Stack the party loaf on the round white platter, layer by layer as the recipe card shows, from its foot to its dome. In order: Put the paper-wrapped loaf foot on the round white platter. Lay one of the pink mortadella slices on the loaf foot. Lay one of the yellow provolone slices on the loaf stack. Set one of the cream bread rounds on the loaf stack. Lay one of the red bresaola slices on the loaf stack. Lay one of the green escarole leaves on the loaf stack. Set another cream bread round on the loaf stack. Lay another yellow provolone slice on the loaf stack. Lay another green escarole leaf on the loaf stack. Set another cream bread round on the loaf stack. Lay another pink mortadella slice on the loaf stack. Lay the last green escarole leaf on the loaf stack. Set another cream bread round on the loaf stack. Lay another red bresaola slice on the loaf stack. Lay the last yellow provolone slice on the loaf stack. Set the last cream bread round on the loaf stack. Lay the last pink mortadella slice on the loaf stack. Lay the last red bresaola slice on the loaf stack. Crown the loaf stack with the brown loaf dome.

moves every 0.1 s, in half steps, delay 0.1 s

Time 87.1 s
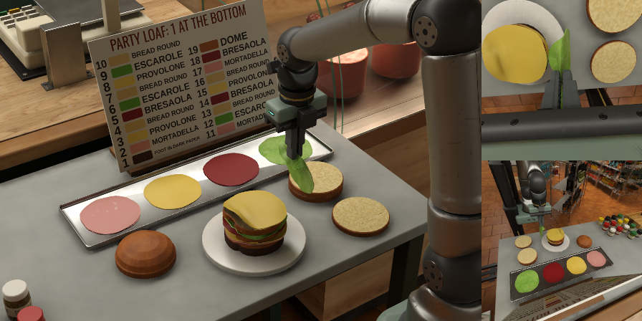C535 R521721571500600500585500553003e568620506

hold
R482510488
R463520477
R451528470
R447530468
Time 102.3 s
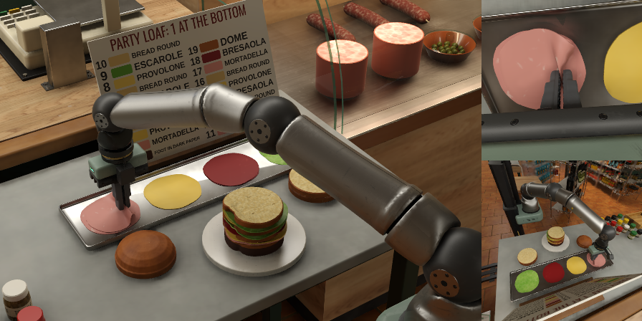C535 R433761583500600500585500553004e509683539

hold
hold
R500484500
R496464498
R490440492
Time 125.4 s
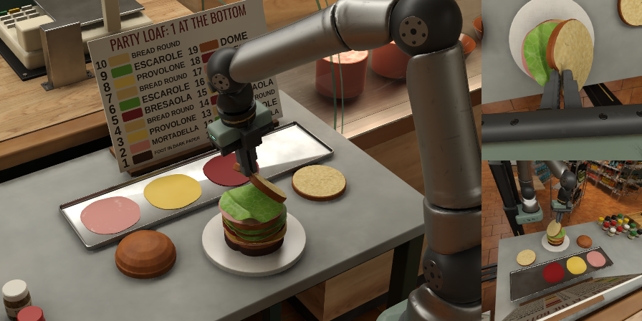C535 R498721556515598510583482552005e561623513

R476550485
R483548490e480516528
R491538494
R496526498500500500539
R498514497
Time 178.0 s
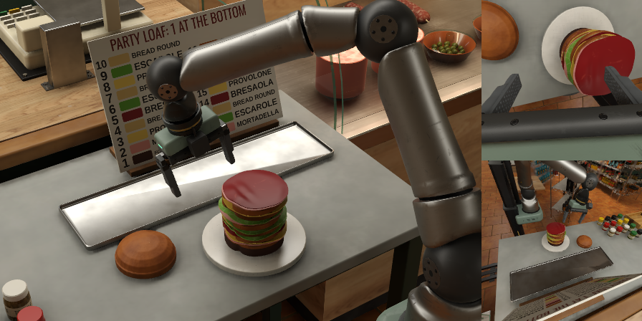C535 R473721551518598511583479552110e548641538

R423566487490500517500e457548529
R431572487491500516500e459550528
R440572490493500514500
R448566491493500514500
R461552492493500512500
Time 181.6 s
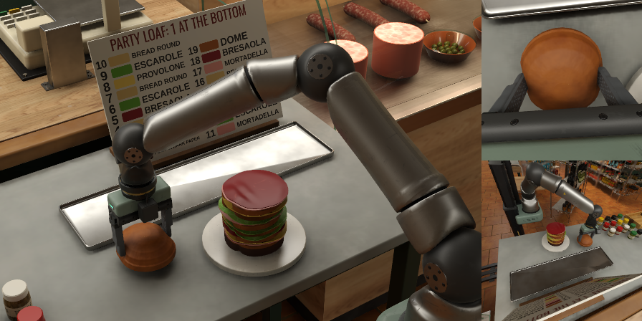C535 R448752547500600500585500553089e533659547

R534420508e545454491
R542412508e554448487
R550408510500500500500e559446484
R558412511e565446482
R565420514e569450480
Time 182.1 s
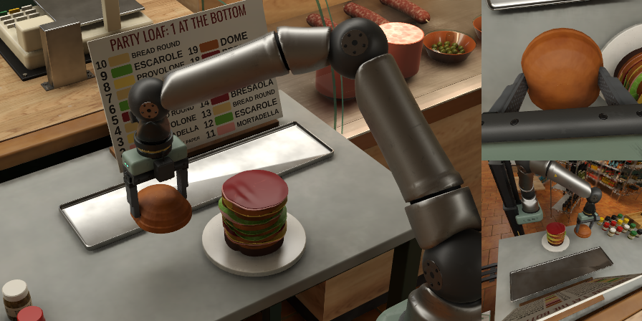C535 R458731549500600500585500553089e545648544

R571440515e569456480
R568462515e563464482
R558482514e550474485
R543496510e537484490
R522500504
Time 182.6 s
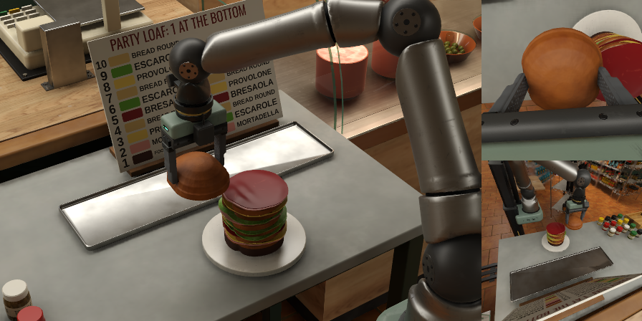C535 R476717553500600500585500553089e563636539

R507500500
hold
hold
R526500506
R551502511
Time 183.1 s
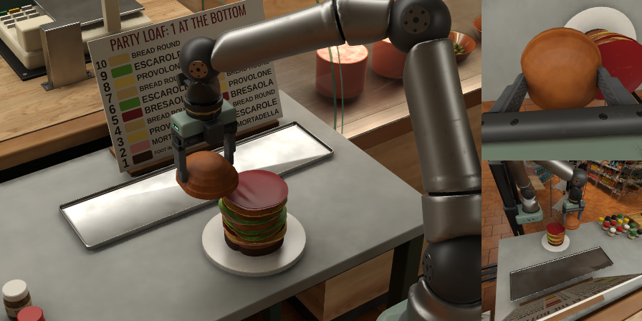C535 R479717554500600500585500553088e565635538

R565502514e551482482
R565504514e551484482
R563508515e546486483
R554512512
R536520507
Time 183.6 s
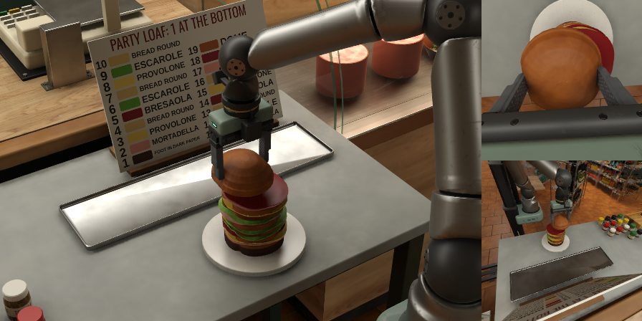C535 R498719558500600500585500553088e580630533

R519524504
R509526503
R504524502500500500521
R500514500
hold
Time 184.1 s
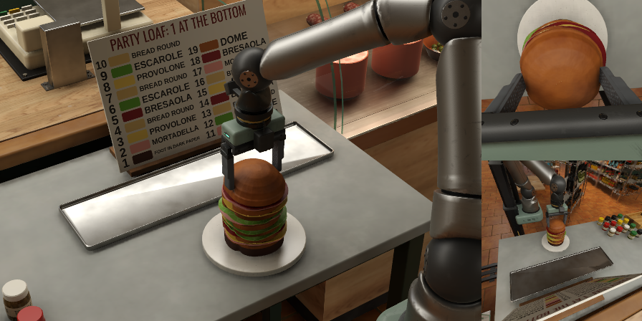C535 R501725558500600500585500553109e580631534

hold
hold
hold
R500476500
R500450500e510488483
R502436499e513486477
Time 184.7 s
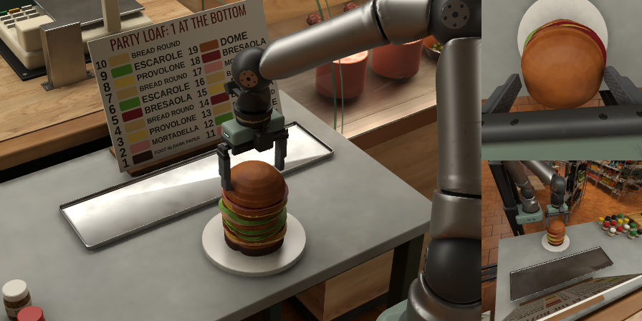C535 R501721558500600500585500553109e581629532

R502430496e511484471
R507428488e513482462
R512426482e515478454
R516428474e516476446
R520432469e515478444
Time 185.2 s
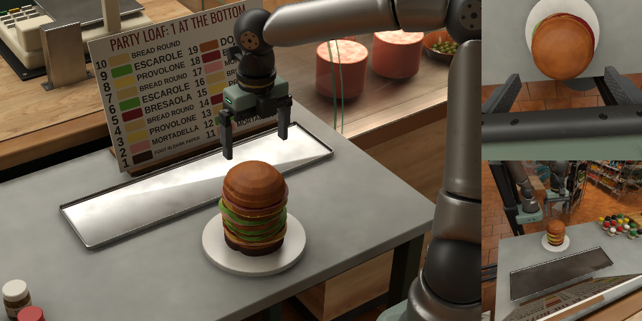C535 R502704556500600500585500553109e585625523

R518446473
R511460481
R505480489
hold
hold
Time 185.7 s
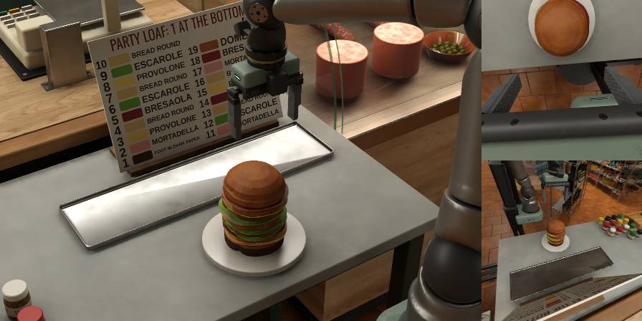C535 R506690550500600500585500553109e588621512

hold
hold
hold
hold
hold
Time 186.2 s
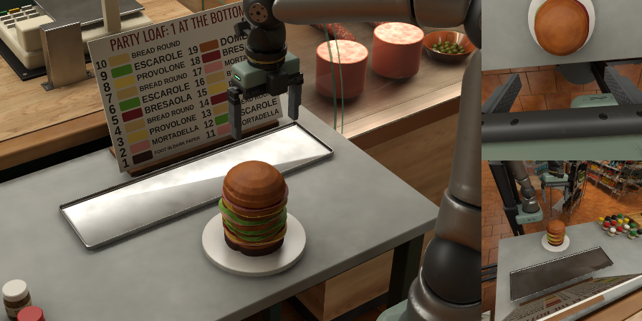C535 R506690550500600500585500553109e588621512

hold
hold
hold
hold
hold
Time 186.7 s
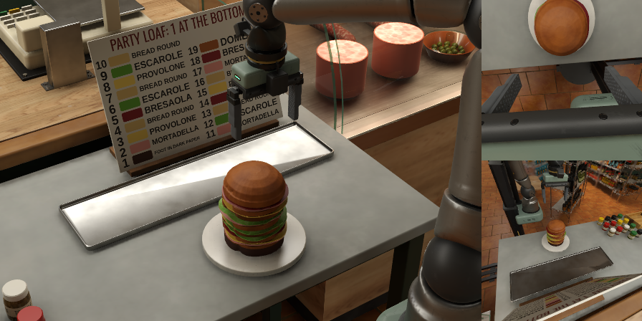C535 R506690550500600500585500553109e588621512

done
